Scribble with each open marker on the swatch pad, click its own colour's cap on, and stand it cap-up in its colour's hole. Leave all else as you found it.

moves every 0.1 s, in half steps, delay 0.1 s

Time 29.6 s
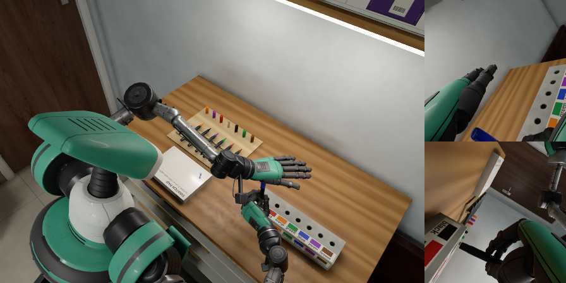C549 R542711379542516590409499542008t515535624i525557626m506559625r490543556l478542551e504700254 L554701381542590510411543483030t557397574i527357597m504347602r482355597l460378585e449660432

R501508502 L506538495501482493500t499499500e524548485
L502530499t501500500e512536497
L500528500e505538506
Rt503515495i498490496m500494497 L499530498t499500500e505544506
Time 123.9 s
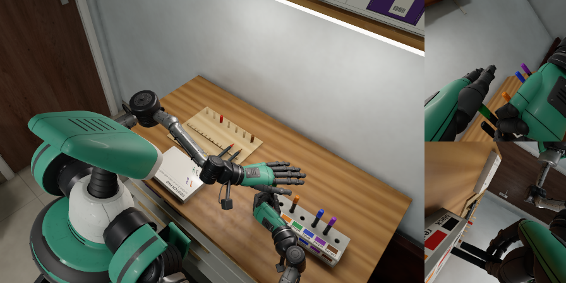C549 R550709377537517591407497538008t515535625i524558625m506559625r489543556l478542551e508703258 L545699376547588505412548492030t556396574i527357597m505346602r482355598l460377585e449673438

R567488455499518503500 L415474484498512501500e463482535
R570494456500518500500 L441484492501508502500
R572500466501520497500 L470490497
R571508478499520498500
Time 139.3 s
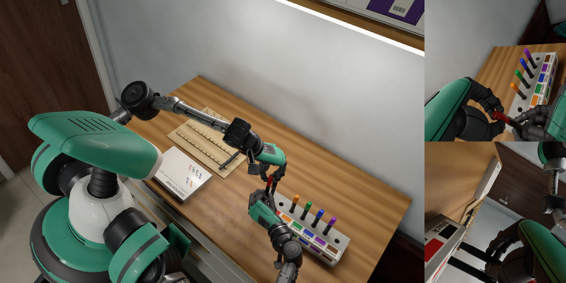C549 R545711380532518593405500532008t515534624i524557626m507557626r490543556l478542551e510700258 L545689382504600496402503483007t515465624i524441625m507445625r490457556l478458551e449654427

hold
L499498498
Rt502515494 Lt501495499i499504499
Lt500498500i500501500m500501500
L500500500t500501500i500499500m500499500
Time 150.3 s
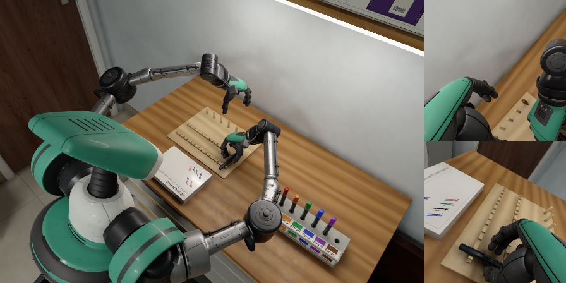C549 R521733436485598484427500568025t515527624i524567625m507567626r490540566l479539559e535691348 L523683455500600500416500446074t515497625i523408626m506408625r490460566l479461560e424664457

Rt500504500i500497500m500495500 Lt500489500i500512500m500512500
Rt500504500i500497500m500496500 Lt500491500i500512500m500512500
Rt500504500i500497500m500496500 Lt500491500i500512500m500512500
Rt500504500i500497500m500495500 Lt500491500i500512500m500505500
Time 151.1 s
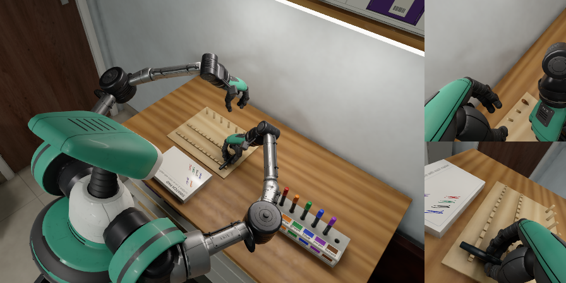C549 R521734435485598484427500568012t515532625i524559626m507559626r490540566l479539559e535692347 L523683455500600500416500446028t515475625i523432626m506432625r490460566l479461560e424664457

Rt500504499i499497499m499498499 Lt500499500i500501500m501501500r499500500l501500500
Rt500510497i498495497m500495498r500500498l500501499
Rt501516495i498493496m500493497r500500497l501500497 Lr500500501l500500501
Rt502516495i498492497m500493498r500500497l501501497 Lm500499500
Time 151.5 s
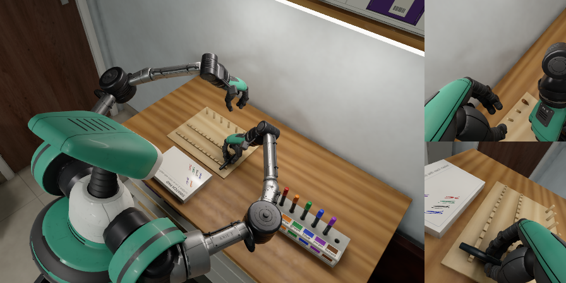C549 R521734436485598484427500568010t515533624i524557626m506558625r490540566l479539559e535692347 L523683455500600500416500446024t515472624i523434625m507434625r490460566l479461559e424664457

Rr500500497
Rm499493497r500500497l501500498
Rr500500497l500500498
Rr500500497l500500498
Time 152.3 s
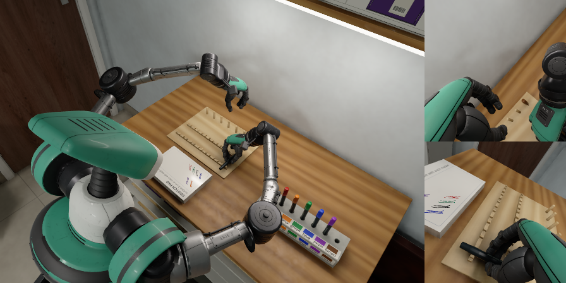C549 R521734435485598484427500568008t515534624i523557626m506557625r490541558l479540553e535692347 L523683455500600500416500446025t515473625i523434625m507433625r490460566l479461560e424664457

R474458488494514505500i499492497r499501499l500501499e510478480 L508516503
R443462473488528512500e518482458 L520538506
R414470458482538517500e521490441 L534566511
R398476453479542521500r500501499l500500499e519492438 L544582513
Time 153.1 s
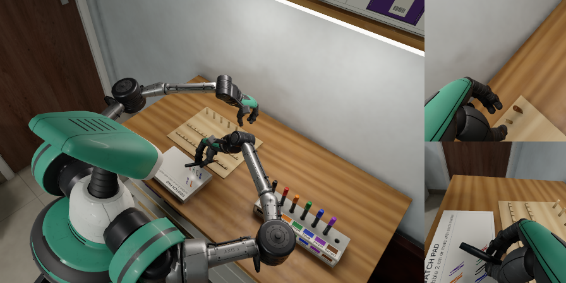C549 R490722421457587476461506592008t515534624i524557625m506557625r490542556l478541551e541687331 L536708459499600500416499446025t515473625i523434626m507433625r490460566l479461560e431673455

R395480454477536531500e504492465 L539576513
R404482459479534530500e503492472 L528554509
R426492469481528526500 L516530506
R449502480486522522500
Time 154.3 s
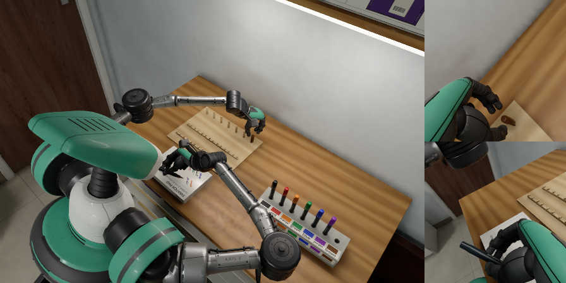C549 R463718411427565480490518598008t515534624i524557625m507557624r490543556l478541551e542686322 L544723462500600500416500446025t515473625i523434626m507433625r490460566l479461560e438681451

R500526496501502497500 L497534499
R501526497 L499532498t500497500i500502500m500502500
R501518513 L499522498t500494500i500505500m500505500
R502506532 Lt500494500i500505500
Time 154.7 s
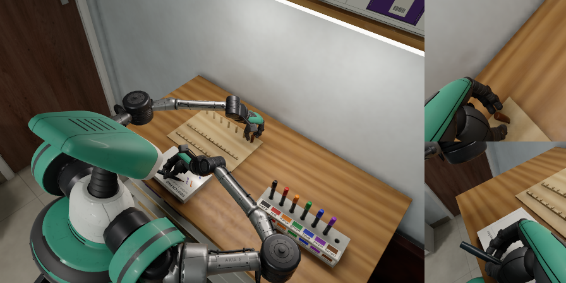C549 R463723410428567481491518598008t515534624i524557625m507557624r490543556l478541551e542687321 L544730462500600500416500446023t515472625i523435626m507434625r490460566l479461560e438684452

R502500543 Lt500494500i500506500m500505500
R501500539e495494537 Lt500495500i500506500m500505500
R497500512 Lt500495500i500506500m500505500e500492500
R494500478 Lt500500499i500501499m500505500
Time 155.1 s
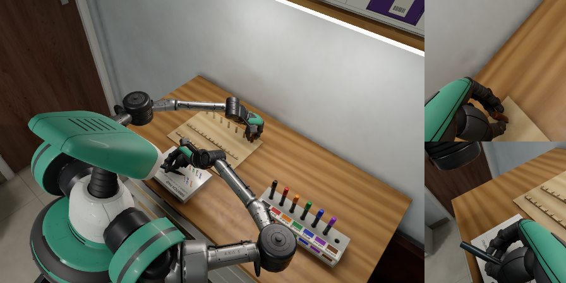C549 R464724418428567481490518598008t515534624i524557625m507557624r490543556l478541551e541688328 L544730462500600500416500446011t515466625i524441626m507440625r490460566l479461560e438685452

R491500458 Lt500495498i500503498m500501499
R489502459 Lt501490497i499505498m500502498r500500499l500500499
R495502489i499494499m499493497 Lt501488497r500500497l501500497
R499500522 Lt501490498m499503499
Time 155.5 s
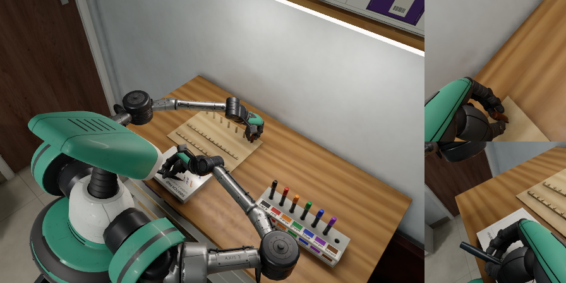C549 R462724411428567481491518598008t515534624i524557625m507557624r490543556l478541551e542687323 L544730461500600500416500446009t515465624i524442625m507441625r490460565l478461559e438684452

R502500541 L500484500i499506498r500500497l501499497
R502500541 L500466500t501493498i499507498r500500497l501500498
R503484525501500497500 L500448496m500502499l500500498
R507464506504500494500 L501442488500502500500r500500497l500500498
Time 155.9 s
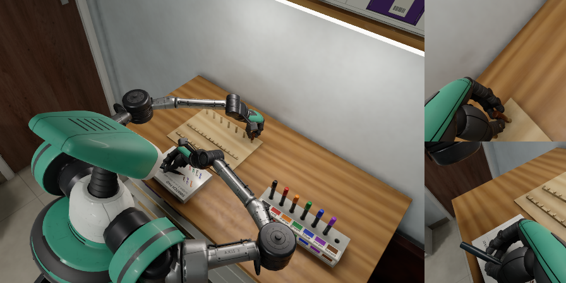C549 R462724419428567481490518598008t515534624i525558626m506557624r490543556l478541551e541688329 L544726462500600500416500446007t515464624i524441626m506443625r490460561l479460556e438683452

R535456481509500482500e505466464 L505440463500508500500
R569462459515500471500e505462431 L508442432501514502500t501492498m500501500r500499497l500499498
R595468444518500463500e502470406 L509446410503516501500
R605474437517500461500e496480393 L509448401503516501500
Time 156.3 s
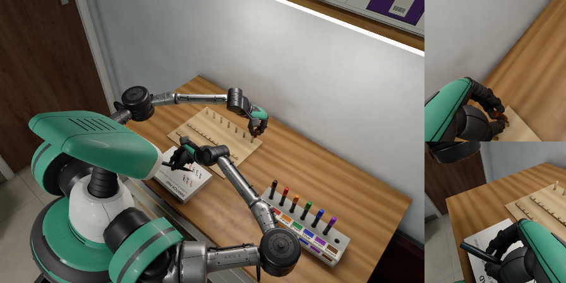C549 R473717414439578487493511599008t515534624i525557626m506557624r490543556l478541551e542682323 L545714452499600500412499452007t515464624i524442626m506443625r490459558l479460553e440678450

R608478434518498458500e489492388 L506450400501516502500r499499499l500499499
R609478431518496458500e481498388 L504452401499518503500
R608480429520494458500e472506387 L502450404500518500500
R607478428524492456500e461512388 L499450403500518500500t502493497i498507497r500499499l500500499
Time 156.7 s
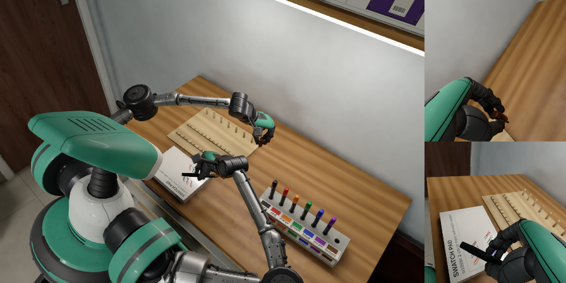C549 R496712401464593498494500600008t515534624i525557626m506557624r490543556l478541551e540680300 L547704431498600501407499463007t515464624i524441626m506443625r490458557l478459552e443672445

R606480424527488454500e448516385 L498446402498518501500
R602478421529484453500 L497446404498518501500e513462465
R594480423532478450500 L493444406497518499500e506442466
R587482426533474447500 L490446408499516498500e496432462
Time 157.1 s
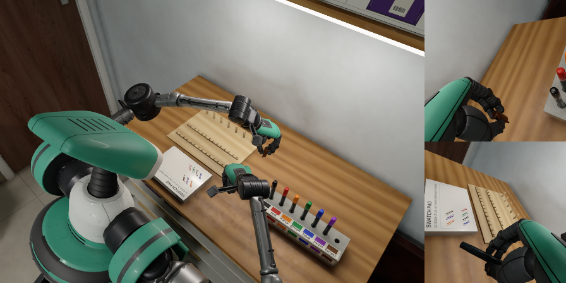C549 R519708386495599516482483597008t515534624i525557626m506557624r490543556l478541551e529683276 L546693411499600501403499475007t515464624i524442625m506443625r490458556l478459551e447666439

R573486435534470449500 L488448408497516499500e498440459
R562482444534468449500 L490444412497516499500e502452457
R549490455534464449500 L489458425498514501500e505470463
R540494463534462451500 L492472446500510500500e501472469
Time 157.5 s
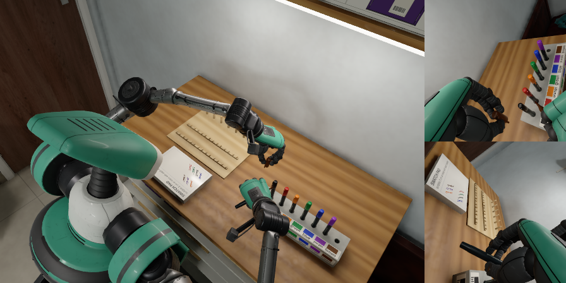C549 R535705373524588542454472584008t515534624i525557626m506557624r490543556l478541551e513688259 L544682392500600500401500487007t515464624i524442625m506443625r490458556l478459551e447653430

R532498474533462452500 L495484471e496480482
R525500484533464452500 L498492490
R518506496533464452500
R515512508534462451500
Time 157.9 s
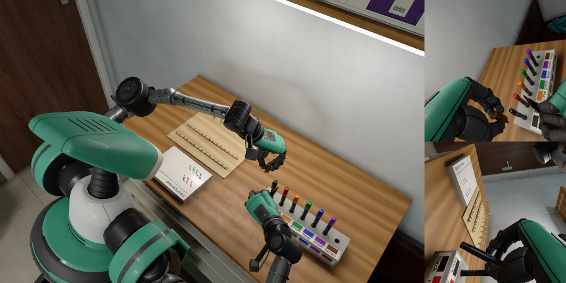C549 R542704369536564568425476562008t515534624i525557626m506557624r490543556l478541551e504694253 L543679387500600500401500490007t515464624i524442625m506443625r490458556l478459551e447649426

R514520525534464451500
R515526537534468451500
R514528540530476460500t500515495
R512524536521482470500
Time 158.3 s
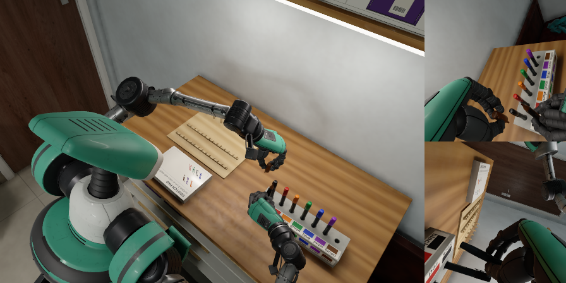C549 R544707376533532589408492537008t515534624i525557626m506557624r490543556l478541551e507698255 L543679387500600500401500490007t515464624i524442625m506443625r490458556l478459551e447649426

R508514523512490483500
R502506510505498491500
hold
R499498498
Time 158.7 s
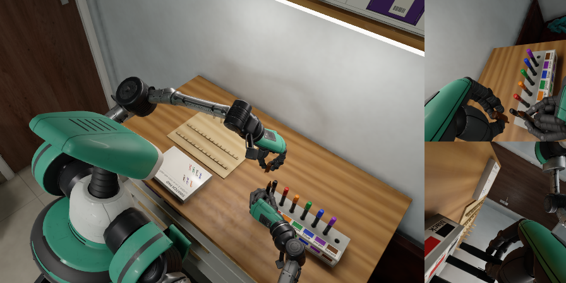C549 R546709380531521593405500532008t515534624i524557626m506557624r490543556l478541551e511698258 L543679387500600500401500490007t515464624i524442625m506443625r490458556l478459551e447649426

hold
R498502501499498503500 L503504492498500496500
R497508504 L505508482499500494500
L504512476500500491500
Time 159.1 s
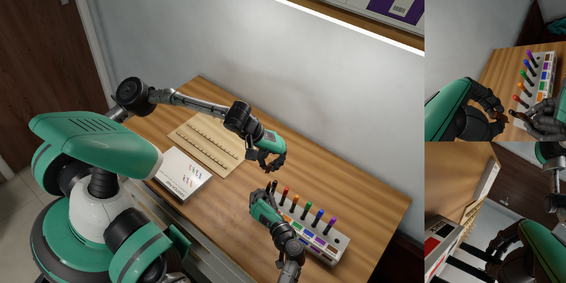C549 R546710380530522593405499531008t515534624i524557626m506557624r490543556l478541551e511698258 L544680386501600499401501490007t515464624i524442625m506443625r490458556l478459551e447650426

R500502500 L505514473500502491500
L505516482501502493500
L502520490
L499524498
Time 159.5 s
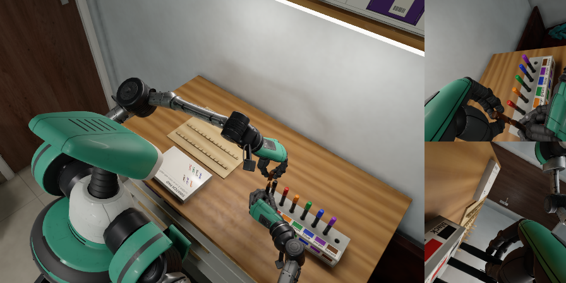C549 R546710380530522593405499531008t515534624i524557626m506557624r490543556l478541551e512698259 L545683381507600500401507491007t515464624i524442625m506443625r490458556l478459551e447650426

L500526500
L500524500
L500522500
L498514501
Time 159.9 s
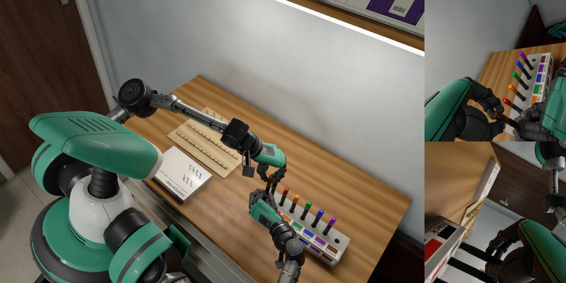C549 R546710380530522593405499531008t515534624i524557626m506557624r490543556l478541551e512698258 L545688381507600500401507491007t515464624i524442625m506443625r490458556l478459551e448652427

L498506501
hold
hold
hold
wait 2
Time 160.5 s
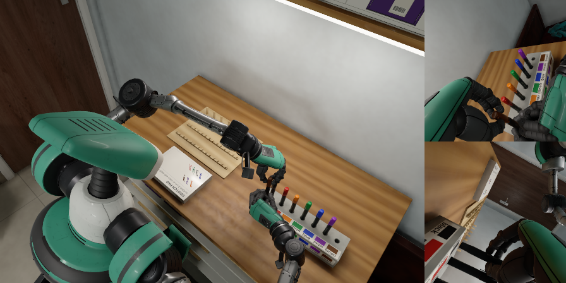C549 R546710380530522593405499531008t515534624i525557626m506557624r490543556l478541551e512698258 L545689381507600500401507491007t515464624i524442625m506443625r490458556l478459551e448653428

L500502500
hold
hold
Lt503492498i498508498m500501499r500499500
Lt502492498i499507498
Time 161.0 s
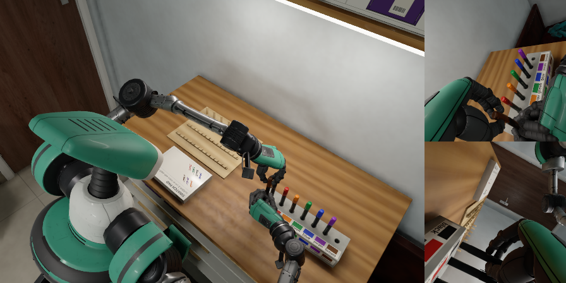C549 R546711380530522593405499531008t515534624i525557626m506557624r490543556l478541551e512698259 L545690381507600500401507491007t515464624i524442625m506443625r490458556l478459551e448653428

Lt501497499i499503499
L499502498t499500500i500500499m500499501r500501500e499496498
Re500506500 L499502498t499501500i500499500m500498501e497494499
L497502499t500502500i500498500m500497501
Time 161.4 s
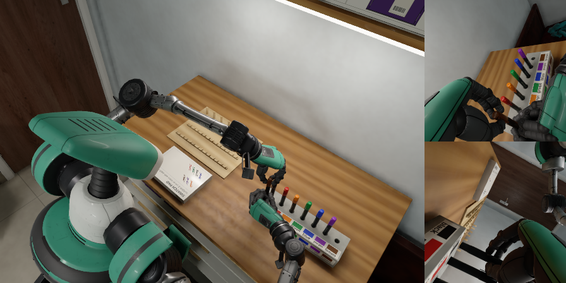C549 R546710380530522593405499531008t515534624i525557626m506557624r490543556l478541551e512697258 L545690381506600500401506491008t515465624i524441625m506443624r490457557l478459551e448653427

L498486501t500502500i500498500m500497500
L501462502t500504500i500495500m500495500
L500452500t500510500i500490500m500489500r500501504l501502503
L499454498t500511500i500490500m500488500l501502505
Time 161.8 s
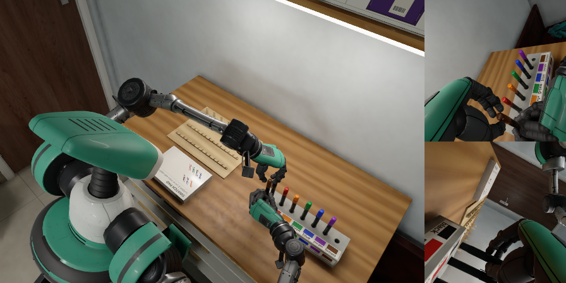C549 R546710380530522593405499531008t515534624i525557626m506557624r490543556l478541551e512698259 L545687381507600500401507491014t515468624i524438625m506440625r490458557l478459551e447651427

L499470498r500503504
L500486500r500501505
Ll500500502
Lr500499504
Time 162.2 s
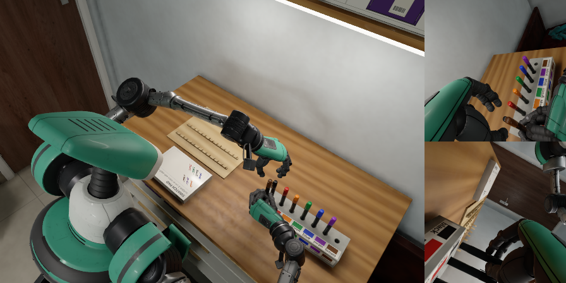C549 R546710380530522593405499531008t515534624i525557626m506557624r490543556l478541551e512698259 L545681381506600500401506491035t514478624i524428625m506428625r490461562l479461556e447650425

Lr500500502l500500502
Lt509495501i500491500m500497501
Lt537478495i501472498m501480504r500501512l500500502
Lt551458481i502448487m500459501r497485541l498496525
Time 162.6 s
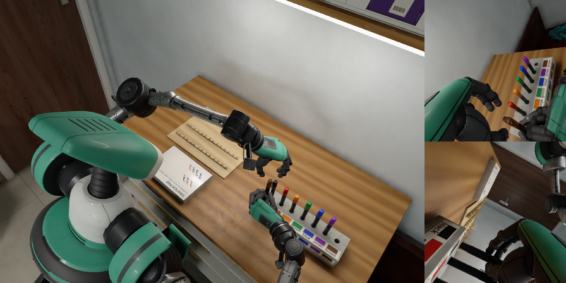C549 R546710380530522593405499531008t515534624i525557626m506557624r490543556l478541551e512698259 L545681381507600500401507491036t516478624i524426626m506427625r490460566l478461558e447650425

Lt542442464i502443475m499432482r493437552l490467545
Lt507438455i501459475m498444477r493403524l485429532
Lt488456467i501481484m498470483r494413490l485423502
Rt502515495i499495498m499492496 Lt486479485i500493492m499490491r499454478l487450483
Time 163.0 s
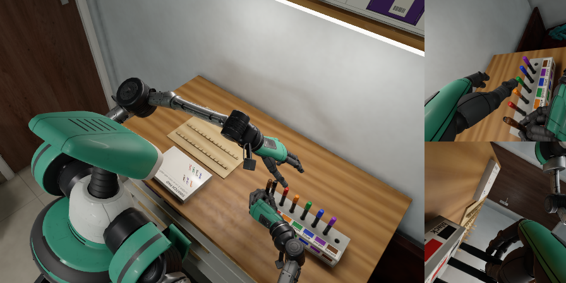C549 R546710380530522593405499531008t515534624i525557626m506557624r490543556l478541551e512698259 L545681381507600500401507491042t572419591i526364604m505360614r484403622l473428604e447650425

Lt492493496i500497497m500493493r500486488l496481486
L500500500t496498499r500495495l498494494
L505514502501500493500t500500499r500498497
L515534504501502484500t499499500l500499499e491504519
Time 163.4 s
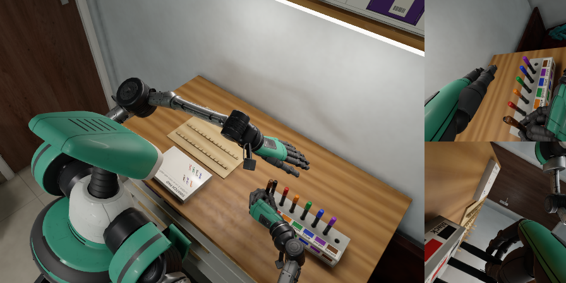C549 R546710380530522593405499531008t515534624i525558626m505557624r490543556l478541551e512698259 L545681381507600500401507491030t556397575i527356597m505347603r482356599l460378586e447650425

L529562504503502468500e492514530
L540582501504504456500e500538538
L543590489504502456500e521570530
R500500500498500501500 L543580480504494461500e532586512
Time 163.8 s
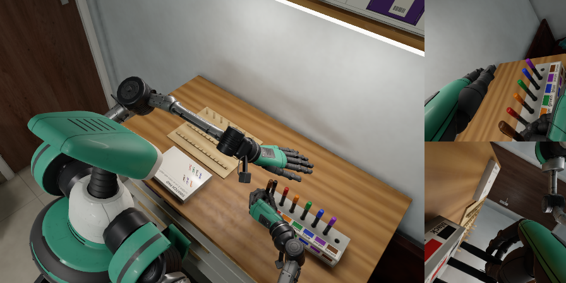C549 R545710380530522593405499531008t515534624i525558626m505557624r490543556l478541551e512698259 L552692382527596503404527492030t555396574i526356597m505346602r482355597l460377585e447654430

R500504500496500500500 L532562478502492471500e531580501
R500508500494500501500 L516546486500494482500e519562502
R498506501494502501500 L505532496e511548504
L500526500e508538503
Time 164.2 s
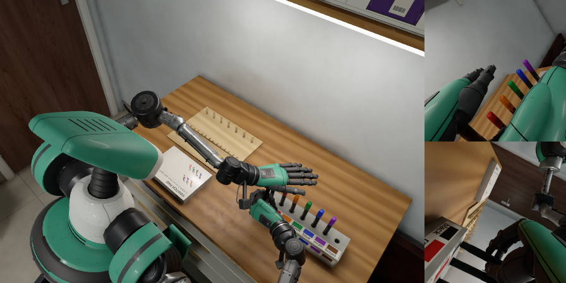C549 R546711380530525592405500531008t515534624i525558626m505557624r490543556l478541551e512698259 L559706379546589505412546489030t555396574i526356597m505346602r482355597l460377585e452669432

L500526500e506538504
R500500500 L500530500e503544507
L501532502e501538506
L501542502500500500500
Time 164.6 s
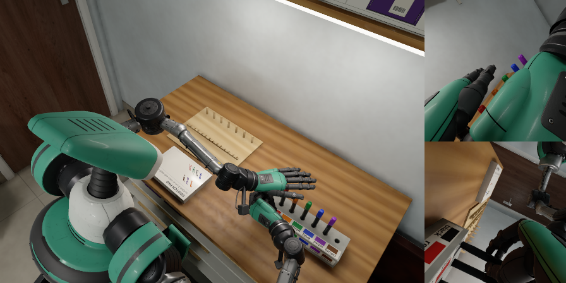C549 R545712380531526591405500532008t515534624i525558626m505557624r490543556l478541551e512697259 L559710378547588506413547489030t555396574i526356597m505346602r482355597l460377585e453677433

L503542501
Rt500516495m500493497
hold
hold
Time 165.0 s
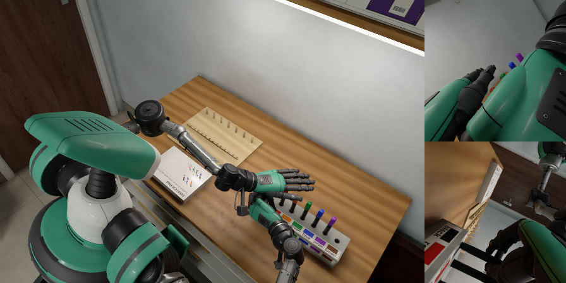C549 R545712380531526591405500532008t515534624i525557626m505557624r490543556l478541551e512697259 L558711378545589506412546490030t555396574i526356597m505346602r482355597l460377585e454678433

L507518506
L506496504
R504496503 L501470502498500492500
R504490498 L481446498498504492500e487474515
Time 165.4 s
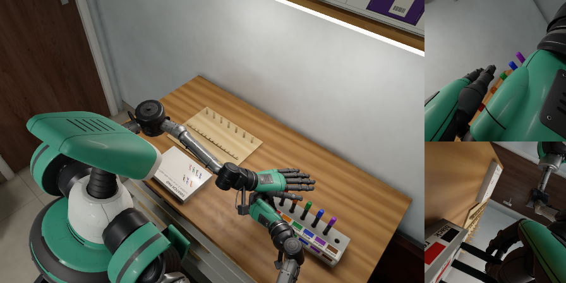C549 R545712380531526591405500532008t515534624i525558626m505557624r490543556l478541551e512697259 L558710379544590506411544490030t555396574i526356597m505346602r482355597l460377585e454678433

R518482487500502500500 L440442490499508494500e469464537
R536480474499506498500 L403452481499512498500
R555480461497510499500 L387462480500514500500
R565482450497512499500 L393468484500516500500
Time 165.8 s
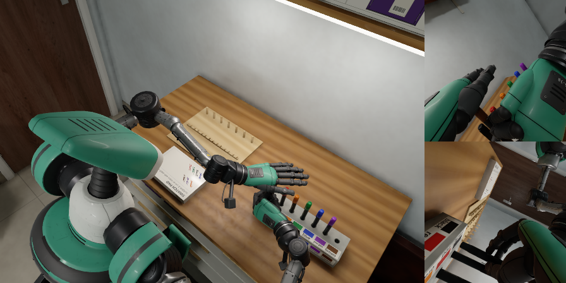C549 R550709378532526591406500533008t515535624i525558626m505557624r490543556l478541551e512698259 L548700376547588503412547494030t555396574i526356597m505346602r482355597l460377585e448673439

R570482441498512501500 L417476488501514502500
R567486436498512501500 L443482491501510502500e473484522
R563490431497512499500e485508492 L471490494
R556494427497512499500e483516492 L489496496
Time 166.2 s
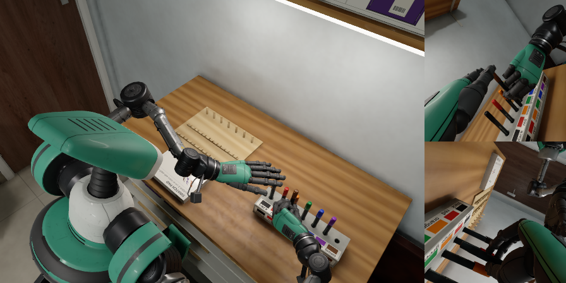C549 R563706366540528588409501541008t515535624i525558626m505557624r490543556l478541551e509698257 L530695374548588499412548502030t555396574i526356597m505346602r482355597l460377585e440670447

R554498426500514500500
R555500428500516500500
R562506438500516500500
R570512452502518499500e507506506
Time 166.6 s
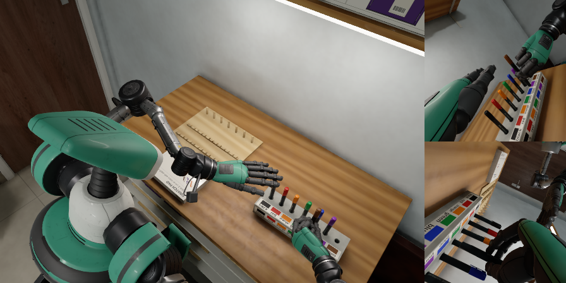C549 R576705350548528583413501550008t515535624i525558626m505557624r490543556l478541551e506701256 L529694373548588499412548503030t555396574i526356597m505346602r482355597l460377585e440670448

R578516483504518500500e528500518
R580520511503516501500e543488526
R567516526500510500500
R549512525499508498500
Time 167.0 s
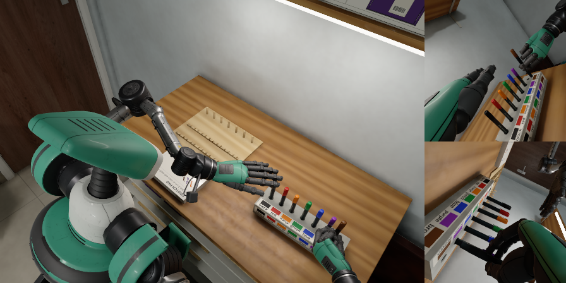C549 R592708345557527578419499559008t515535624i525558626m505557624r490543556l478541551e511700259 L529694373548588499412548503030t555396574i526356597m505346602r482355597l460377585e440670448

R526504517
R508500507
hold
hold
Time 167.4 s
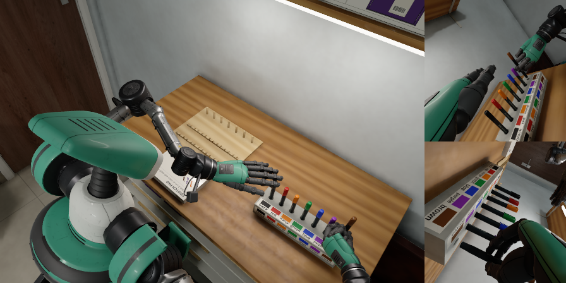C549 R599709349560527576422500562008t515535624i525558626m505557624r490543556l478541551e516696262 L529694373548588499412548503030t555396574i526356597m505346602r482355597l460377585e440670448

R500500500
hold
R500502500
R501508502
R501514502
R500516500
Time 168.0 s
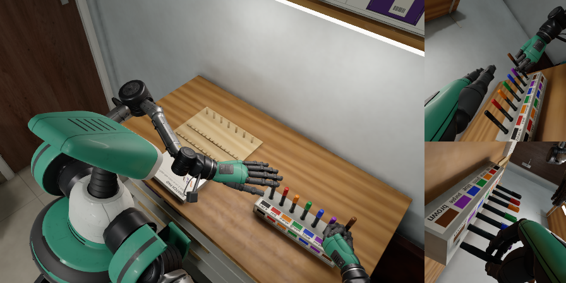C549 R599711349560526576422500562008t515535624i525558626m505557624r490543556l478541551e516696262 L529694373547588499412548503030t555396574i526356597m505346602r482355597l460377585e440670448

R500518500
R500518500i498494498m500492496
R500522500
R500530500
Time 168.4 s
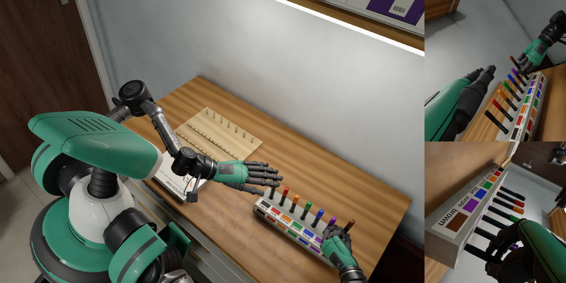C549 R599714349560526576422500562008t515535624i524558626m505557624r490543556l478541551e516696262 L529694373547588499412547503030t555396574i526356597m505346602r482355597l460377585e440670448

R498532501
R498532501
R498524501t500508498i500497499m500496498
R500512500t501500500i501500500m500499500
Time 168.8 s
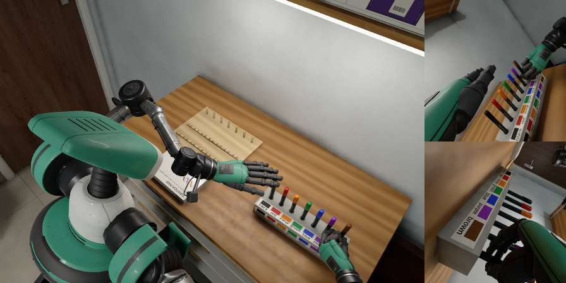C549 R599721349560527576422500562008t515534624i524558626m505557624r490543556l478541551e516697262 L529694373547588499412547503030t555396574i526356597m505346602r482355597l460377585e440670448

Rt500499500i500501500m500501500
Rt500499500i499502500m500502500
Rt500499500i499503500m500502500
Rt500498500i500503500m500503500
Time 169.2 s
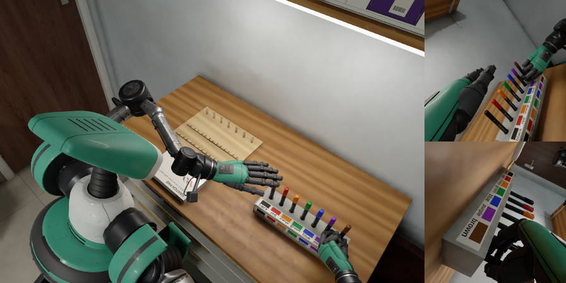C549 R599722349560527576422500562012t515532625i524560626m505559625r490543556l478541551e517696262 L529694373547588499412548503030t555396574i526356597m505346602r482355597l460377585e440670448

Rt500496500i500505500m500505500r500498503l500499503
Rt500497500r500497504
Rm501504501r500498507l501498506
hold
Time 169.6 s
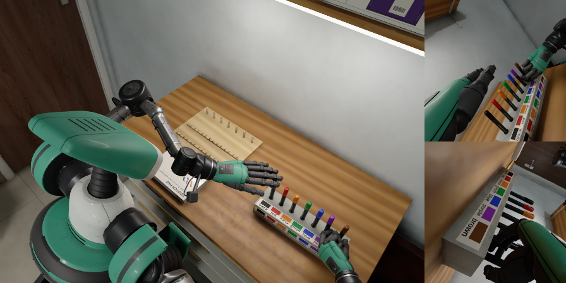C549 R599722349560527576422500562020t515529625i524565626m505562624r490541559l478540553e517696262 L529694373547588499412547503030t555396574i526356597m505346602r482355597l460377585e440670448

Rm501504502r500500504l500500503
R498500501r500500502l500500502
R493498494m501504501r500500502
R483496482m501504501r500500502
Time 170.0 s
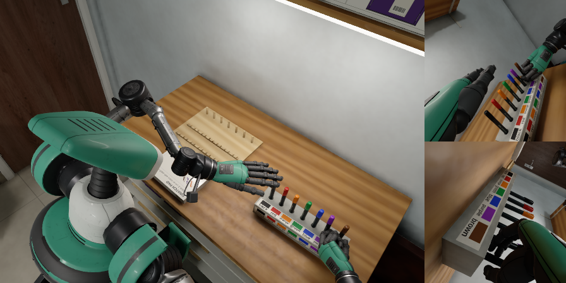C549 R599722349560526576422500562021t515529625i524565626m506564625r490540564l478539558e517696262 L529694373547588499412547503030t555396574i526356597m505346602r482355597l460377585e440670448

R472488469l501500501
R468476460m499500500
R464462457t500495500i500505500m499503499
R465448459t500489500i500510500m499509499e459522479
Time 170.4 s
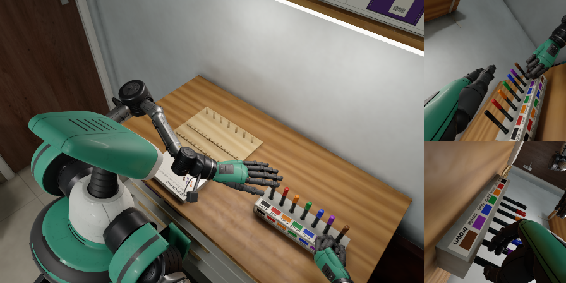C549 R593719342560526575422500562023t515529625i524565626m507567626r490540566l479539559e510700258 L529694373547588499412547503030t555396574i526356597m505346602r482355597l460377585e440670448

R465440459500498500500t500486500i500513500m500512500e463532487
R463436458t500490500m500509500e467532491
R466444461
R472458469
